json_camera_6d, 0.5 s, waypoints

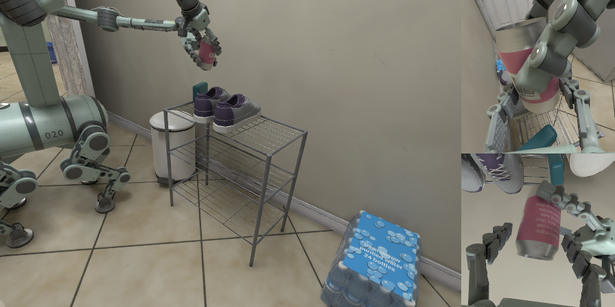R -82 -416 963, 26 34 90, -70 -58 42, 90. L -98 -368 989, 48 77 -41, -78 16 -61, 63. Camera 916, 6 -86 -50
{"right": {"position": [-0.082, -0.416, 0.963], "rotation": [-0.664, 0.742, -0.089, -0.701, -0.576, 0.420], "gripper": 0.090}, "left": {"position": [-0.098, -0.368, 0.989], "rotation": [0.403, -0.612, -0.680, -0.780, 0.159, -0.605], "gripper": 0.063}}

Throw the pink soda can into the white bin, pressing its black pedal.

{"right": {"position": [-0.133, -0.393, 0.930], "rotation": [-0.664, 0.742, -0.091, -0.699, -0.573, 0.427], "gripper": 0.050}, "left": {"position": [-0.098, -0.368, 0.989], "rotation": [0.400, -0.611, -0.683, -0.783, 0.159, -0.601], "gripper": 0.059}}
